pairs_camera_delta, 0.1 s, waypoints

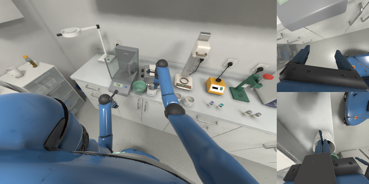R 148 -43 790, -4 62 79, -33 74 -59, 6. L -218 96 810, -2 21 98, 71 69 -14, 84. Camera 1579, 0 -62 -78

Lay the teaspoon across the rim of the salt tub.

R: position x=+0 y=+1 z=+1 rotation rx=-0.1 ry=+0.0 rz=+0.0 grip=+10 | L: position x=+19 y=-8 z=-14 rotation rx=-0.3 ry=-2.1 rz=-0.3 grip=-30
